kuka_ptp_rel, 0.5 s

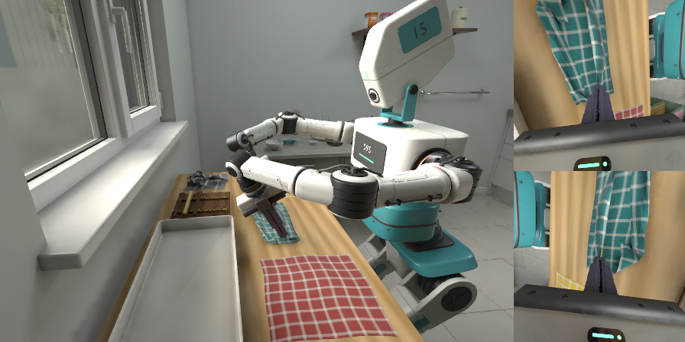R joints 99 21 -100 71 -56 100 -39, 435 -97 29, -46 8 -88, 89 2 -46, 2. L joints 95 22 -94 73 -60 102 -36, 433 99 29, -46 -9 -88, -89 -1 46, 2. Torso joints 211. Base. Camera 561 803 485, -7 -94 -34, -100 8 -1

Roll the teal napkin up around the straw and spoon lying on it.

R: PTP_REL {A1 -0.65, A2 -0.66, A3 -0.11, A4 -1.78, A5 0.03, A6 0.46, A7 -1.02}
R: GRIP(3.0)
L: PTP_REL {A1 -0.53, A2 -0.73, A3 -0.18, A4 -1.75, A5 0.06, A6 0.45, A7 -0.88}
L: GRIP(3.0)
